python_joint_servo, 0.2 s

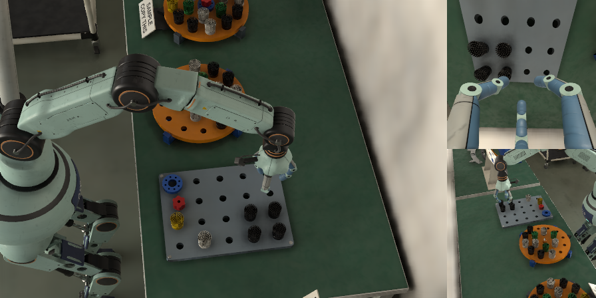R joints 12 40 68 3 63 -76, 588 -126 137, 0 1 -100, 46 89 1, 50, tips 0 -33 147, 29 16 147, -28 17 146. Torso joints 247. Base. Camera 310 -954 1649, 9 52 -85, 99 -13 3
arm.servo_j([0.213, 0.695, 1.182, 0.048, 1.107, -1.326])
arm.gripper.move(0.050)
arm.move_thumb(0.000, -0.033, 0.147)
arm.move_index(0.029, 0.016, 0.147)
arm.move_middle(-0.028, 0.017, 0.146)
torso.move(0.247)
base.move(0.000, 0.000, 0.000)

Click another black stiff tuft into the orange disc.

arm.servo_j([0.265, 0.779, 1.077, 0.049, 1.120, -1.361])
arm.move_middle(-0.028, 0.017, 0.147)
